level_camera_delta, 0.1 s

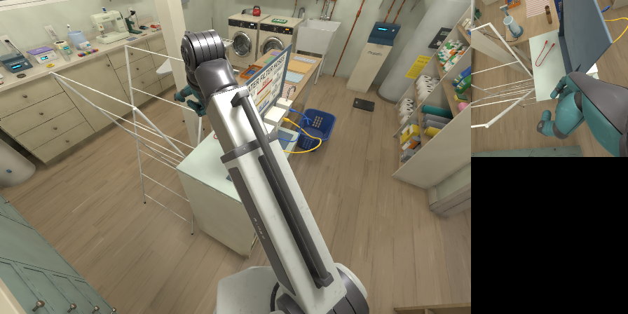R -155 322 504, -78 60 19, 61 65 46, 12, tips 17 26 104, 18 70 105, 6 37 87, -9 31 78, -18 32 70. Base. Head 0 49. Camera 1682, 0 75 66, 100 0 0

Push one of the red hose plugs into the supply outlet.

R498501500500500500501t500500500i500500500m500500500r500500499l500500501 B503528467 E500500
